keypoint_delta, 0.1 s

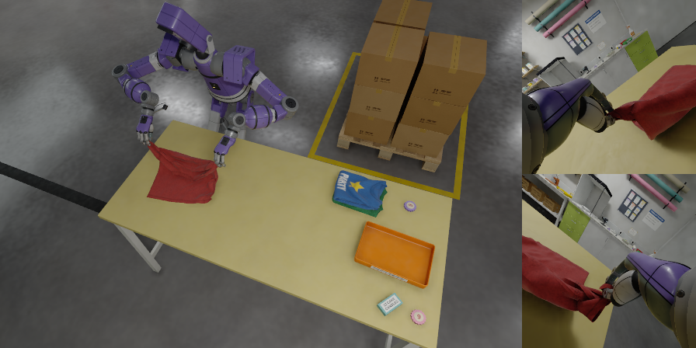R -645 1266 1167, -7 96 -28, -22 -29 -93, 0, tips 18 45 122, 21 59 126, 4 54 124, -12 50 122. L -263 1266 1017, -15 95 -26, 46 30 83, 1, tips 15 -43 123, 22 -60 126, 4 -59 126, -12 -52 122. Base. Camera 1432, -4 80 60, 100 5 0

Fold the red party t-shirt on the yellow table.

R507519516502502508502503508t501523488i498479491m501493497r500500500 L506519516503500504507504512t504474487i498522491m500511496r500500500
